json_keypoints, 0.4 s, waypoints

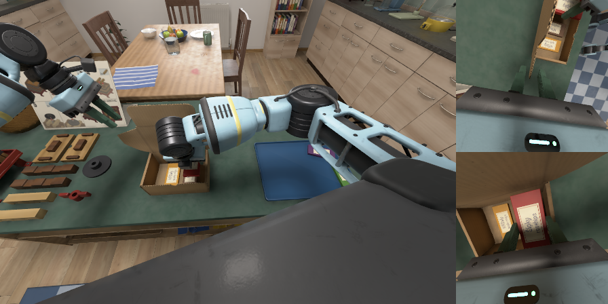R 499 2 123, 29 -7 -95, -27 -96 -1, 54. L 633 194 258, -7 -34 -94, -97 26 -3, 25. Base. Head -19 54. Camera 185 -24 577, 56 -19 -81, -32 -95 0
{"right": {"points": [464.3, 10.8, 237.8, 509.4, 37.6, 123.7, 489.2, -33.7, 123.0]}, "left": {"points": [641.3, 235.1, 370.3, 611.4, 199.8, 257.3, 654.9, 188.1, 258.4]}, "base": [0.0, 0.0, 0.000], "head": [-0.331, 0.941]}

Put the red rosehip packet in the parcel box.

{"right": {"points": [489.2, 106.2, 237.6, 533.2, 129.5, 123.7, 516.3, 66.8, 122.8]}, "left": {"points": [641.3, 235.3, 370.4, 611.3, 199.8, 257.5, 654.7, 188.0, 258.6]}, "base": [-0.1, -0.2, 0.000], "head": [-0.328, 0.941]}
